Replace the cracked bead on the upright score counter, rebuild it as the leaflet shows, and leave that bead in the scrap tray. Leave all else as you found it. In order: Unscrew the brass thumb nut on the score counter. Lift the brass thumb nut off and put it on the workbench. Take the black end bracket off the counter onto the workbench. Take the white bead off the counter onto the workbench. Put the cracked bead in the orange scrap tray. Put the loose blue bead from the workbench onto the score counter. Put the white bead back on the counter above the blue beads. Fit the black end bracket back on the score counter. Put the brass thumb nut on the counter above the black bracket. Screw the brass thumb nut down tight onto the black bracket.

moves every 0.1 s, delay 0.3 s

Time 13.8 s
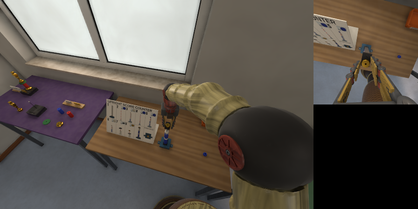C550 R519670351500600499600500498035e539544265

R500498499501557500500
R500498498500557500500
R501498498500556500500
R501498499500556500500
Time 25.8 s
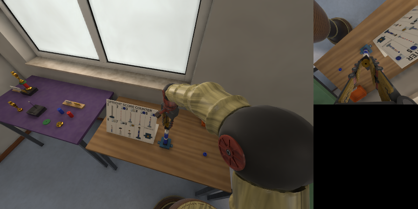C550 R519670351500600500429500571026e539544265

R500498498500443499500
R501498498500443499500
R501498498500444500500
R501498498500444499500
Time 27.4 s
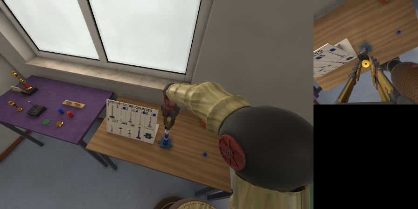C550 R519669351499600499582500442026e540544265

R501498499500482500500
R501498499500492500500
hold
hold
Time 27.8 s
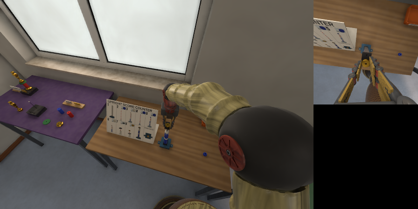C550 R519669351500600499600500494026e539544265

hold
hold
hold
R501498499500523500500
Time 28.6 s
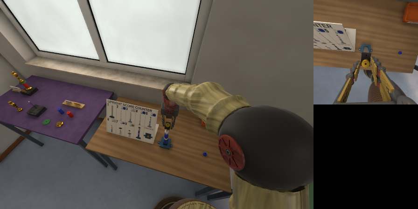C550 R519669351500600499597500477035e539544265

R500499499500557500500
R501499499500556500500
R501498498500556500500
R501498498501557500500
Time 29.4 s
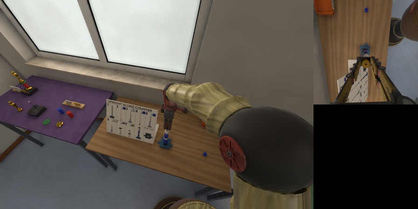C550 R519669351500600500469500405035e539544264

R501498498500557500500
R500498498500557500500
R500498498501556500500
R500498499501556500500
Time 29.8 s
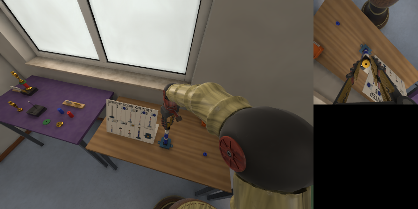C550 R519669351500600500409500458035e539544264

R501498499500557501500
R501498499500557501500
R501498498500556500500
R500498498500556500500
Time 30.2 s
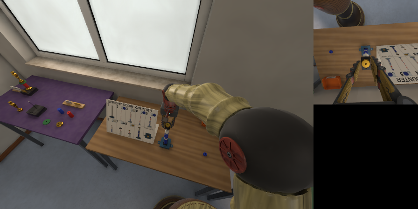C550 R519669351500600501408500538035e539544264

R500498498500557500500
R500498499501557500500
R500498499501556500500
R500498498500556500500
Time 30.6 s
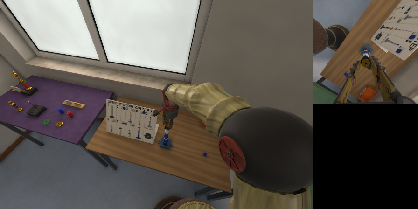C550 R519669351500600500466500594035e539544264

R501498498500557501484
R501499498501557500500
R501499498500553500500
R500498498500533500500
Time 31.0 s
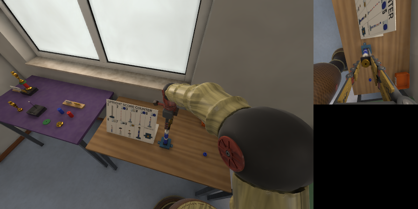C550 R519669351501600499546500589035e539544265

R500498499500513500500
Re498496506
hold
hold
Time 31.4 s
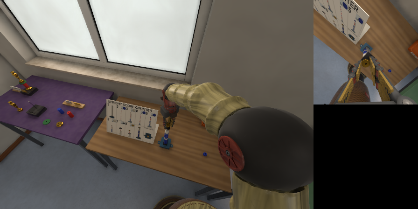C550 R519669351500600499588500547027e539544265

R501498499501499500490
hold
hold
R501497499500477500500
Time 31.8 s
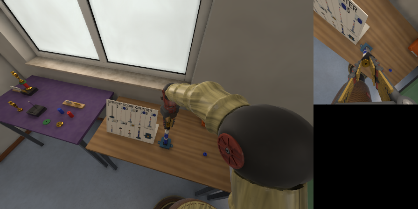C550 R519669351500600499589500546026e539544265

R501497499500454500500
R500497499501444500500
R500497499500443500500
R500497499500443500500
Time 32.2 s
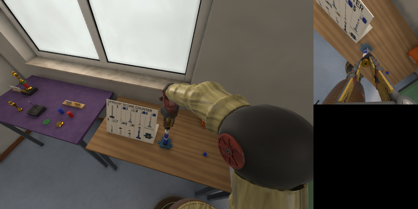C550 R519669351500600499577500564026e539544265

R500497499500443500500
R500497499500443500500
R500497499500444500500
R500497499500444500500
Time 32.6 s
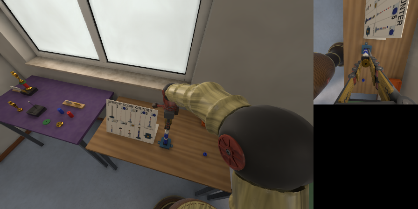C550 R519669351501600500504500600026e539543265

R500497498500443500500
R500497498500443500500
R500497498500443500500
R500497498500444500500
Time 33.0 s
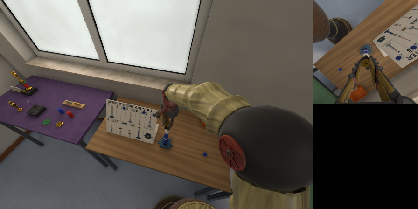C550 R519669351500600500430500571026e539543264

R501496498500444500500
R501496498500443499500
R501496498500443499500
R501496498500443499500
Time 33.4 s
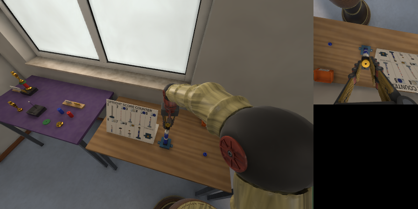C550 R519669351500600501400500497026e539543264

R501496498500443499500
R501496498500443499500
R501496498500444499500
R502496498500444499500
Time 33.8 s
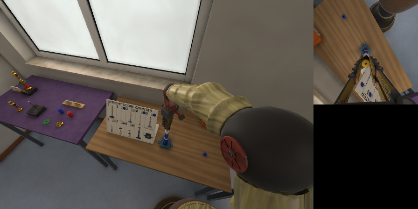C550 R519669351499600500435500424026e540543264

R502496498500443499500
R502496499500443499500
R502496499500443499500
R502496499500443499500
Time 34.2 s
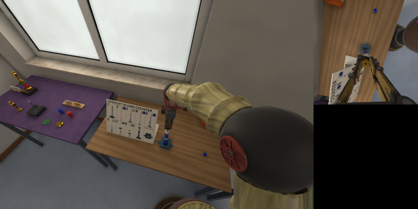C550 R519669350499600500511500401026e540543264

R501497499500443500500
R501498499500444500500
R500499499500448500500
R500499499501466500500
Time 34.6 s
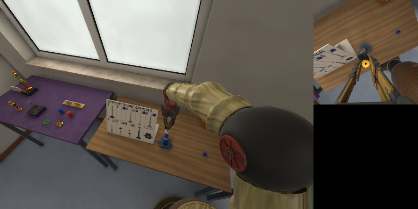C550 R519668351500600499581500441026e540543265

hold
R501499498500498500500
hold
hold
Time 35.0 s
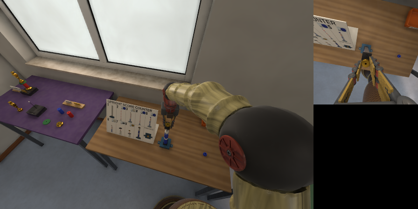C550 R519668351500600500600500498026e539544265

R500496499
R501493499
R501486498
R504480497501502500500
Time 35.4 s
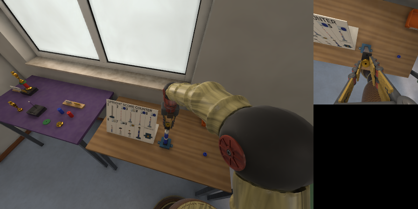C550 R519669351500600499600500498026e539544265

R512477495501513500500
R522481493500525500500
R530494491499537500500
R532508490499545500500
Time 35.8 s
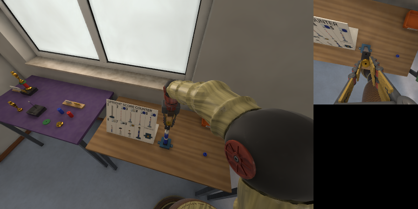C550 R520663350500600500600500495026e540542262

R527522491500550500500
R521530493500551499500
R515537494500552499500
R512542494500552499500
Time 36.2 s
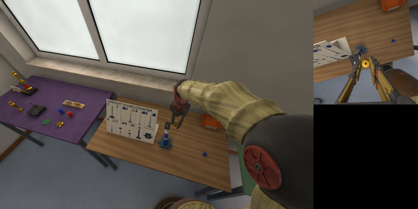C550 R532663348499600499582500442026e544540259

R511545495501552500500
R511545495501552500500
R511545495501552500500
R511544495501552500500
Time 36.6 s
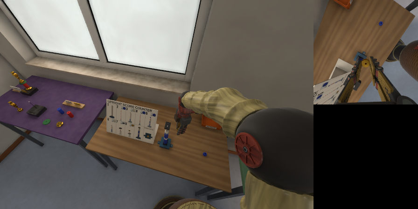C550 R538680345500600499519499402026e546544264

R511544495501553500500
R511544495501553500500
R511545495500552500500
R511545495500552500500
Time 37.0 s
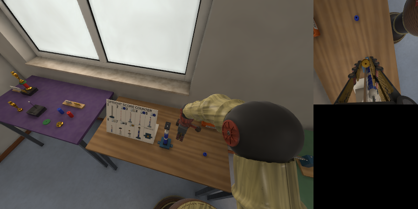C550 R542700344499600500446499416026e547551274

R511544496501552500500
R510543495501549500500
R507540496501538500500
R505536497501525500500
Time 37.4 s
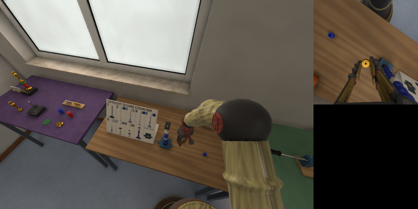C550 R547720343499600499403499477026e548561285

R503528498501513500500
R501520499
R500511499
R500506498
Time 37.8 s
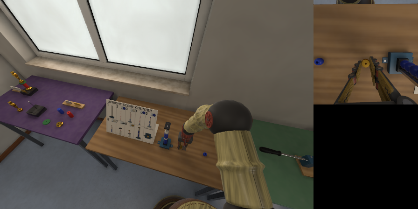C550 R549737342500600500403500526026e550573294

R501502499
R501500499
hold
R500500499
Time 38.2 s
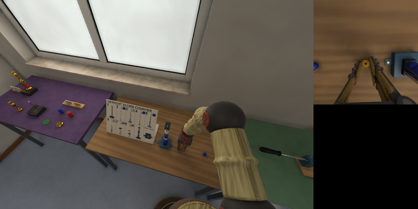C550 R550742342500600501404500527026e550578297

hold
hold
R500498499
hold
hold
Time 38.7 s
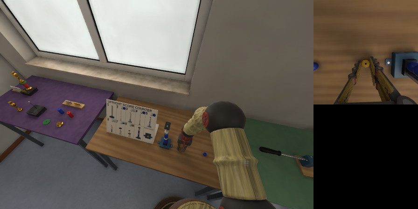C550 R550742342500600501404500527026e550578298

hold
R501498498500500500514
hold
R500498499
hold
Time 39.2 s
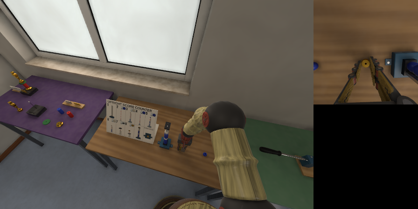C550 R550742342500600501404500527026e550578298

hold
hold
hold
hold
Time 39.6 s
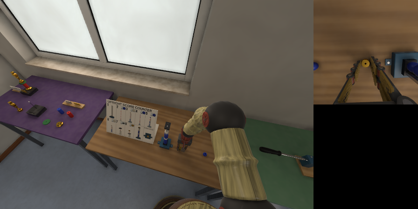C550 R550742342500600500404500527036e550578298

R501496499
R500488499
R500478499
R499466499
R498456500
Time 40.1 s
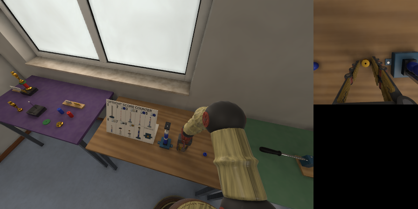C550 R550742342500600500404500527040e550578297

R495447501
R493444502499500500503
R492442502
R492442502
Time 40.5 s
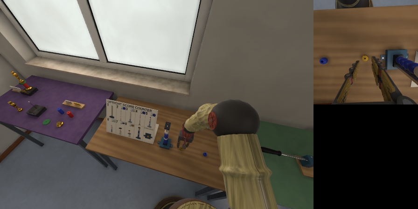C550 R549727342500600501404499527040e550568290

R492442503
R492442502500500500503
R492442502
R491442502
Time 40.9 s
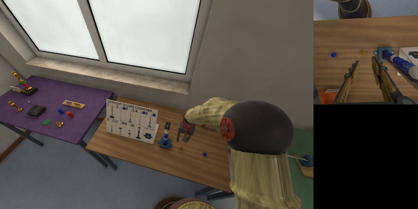C550 R545703343500600501404500527043e548555277

R489443504499500500500
R485445505
R476453508
R465462511499500500503
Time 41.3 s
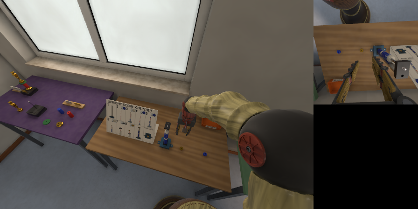C550 R542680345500600501404500527045e547545264

R459479513
R458495513
R468512509
R482523505
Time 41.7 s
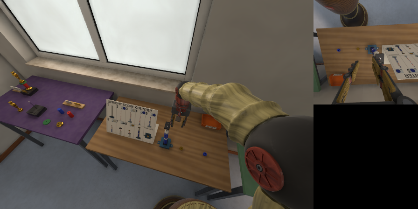C550 R530662349500600501404500527045e544540258

R494525500
R500519498501500501478
R501512497
R501506498
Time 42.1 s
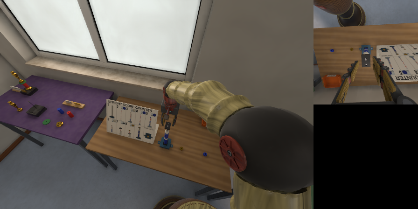C550 R519668352501600500404501527048e540544264

R500501499
hold
hold
hold
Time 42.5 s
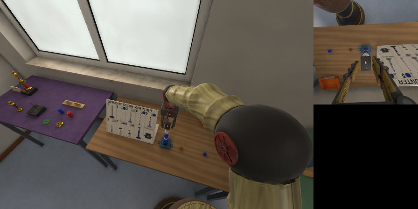C550 R519673352500600500404500527043e539545267

hold
hold
R501496498500500500490
R501493498
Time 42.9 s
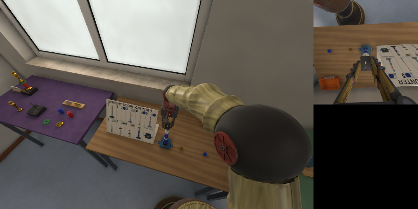C550 R519673352500600500404500527033e539546267

R500486499
R500478498
R499470493
R497468485
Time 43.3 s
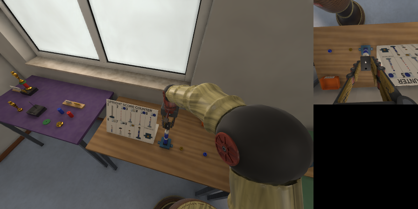C550 R519672352500600500404500527033e539545266

R493479471
R489497460
R489520460
R492536468
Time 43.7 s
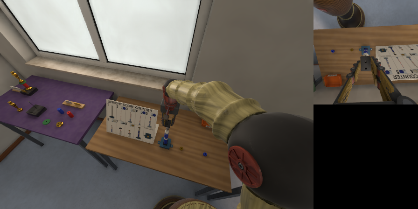C550 R518661348500600501404500527033e540541260

R495548479
R497551487
R498553490
R498552490
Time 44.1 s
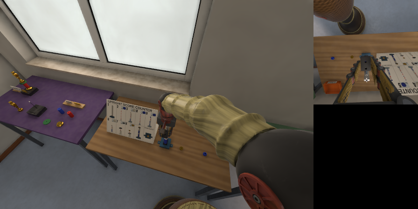C550 R514671335501600500404501527033e539540254

R499552489
R499552489
R498553489
R498553490
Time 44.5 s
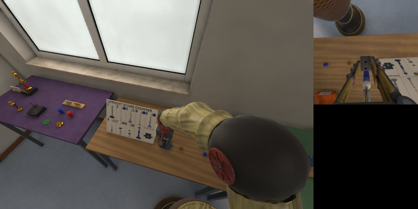C550 R513694330501600499404501527033e535546262

R498553491
R498552491501500501500
R499547493
R500540495
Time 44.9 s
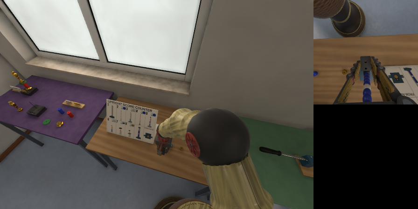C550 R512717327501600499404501527033e530557274

R500530497
R500521498
R500512499
R500506499500500500514
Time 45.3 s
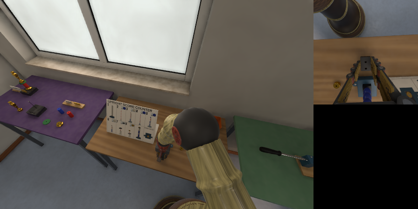C550 R512737324500600500404500527033e526570285

R501502499
R501500499
hold
hold
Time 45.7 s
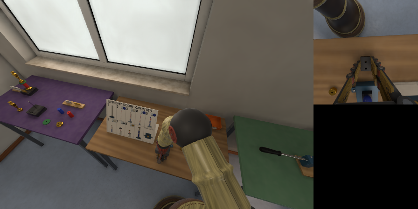C550 R511742324500600500404500527033e524575289

R500500499
hold
hold
hold
